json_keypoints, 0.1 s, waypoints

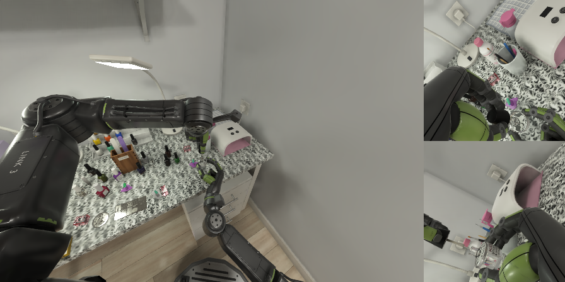R 468 88 868, 69 71 15, 73 -68 -10, 30, tips 15 22 124, 24 67 125, 7 67 125, -10 43 56, -22 42 51. L 474 94 954, -5 -1 -100, -94 -34 6, 15, tips 15 -28 124, 23 -57 125, 7 -59 125, -10 -43 56, -22 -42 51. Base. Head 7 42. Camera 105 11 1331, 73 9 -67, 12 -99 0
{"right": {"points": [385.7, 2.9, 849.5, 449.9, 105.3, 870.1, 486.1, 71.5, 865.0], "thumb": [15.3, 21.9, 124.3], "index": [24.3, 66.6, 124.9], "middle": [7.1, 66.8, 125.3], "ring": [-9.9, 43.3, 55.7], "little": [-21.7, 41.6, 51.0]}, "left": {"points": [480.2, 96.0, 1073.7, 457.2, 88.2, 954.9, 490.1, 100.2, 952.9], "thumb": [15.1, -28.1, 124.3], "index": [23.1, -57.2, 125.2], "middle": [6.5, -59.2, 125.4], "ring": [-10.0, -42.7, 56.1], "little": [-22.0, -41.8, 51.1]}, "base": [0.0, 0.0, 0.000], "head": [0.120, 0.739]}

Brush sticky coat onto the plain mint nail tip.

{"right": {"points": [382.7, 67.8, 839.7, 433.5, 176.3, 859.3, 463.4, 157.0, 855.7], "thumb": [19.1, 59.1, 110.2], "index": [21.1, 48.5, 119.0], "middle": [5.6, 47.0, 116.4], "ring": [-10.0, 42.8, 55.8], "little": [-21.0, 40.7, 51.9]}, "left": {"points": [506.7, 126.7, 1023.7, 489.5, 126.8, 904.5, 510.4, 128.4, 903.3], "thumb": [16.1, -46.1, 119.3], "index": [22.1, -49.1, 122.7], "middle": [5.5, -49.2, 120.4], "ring": [-10.2, -41.3, 56.2], "little": [-21.2, -41.0, 51.1]}, "base": [0.6, -0.6, 0.000], "head": [0.102, 0.728]}
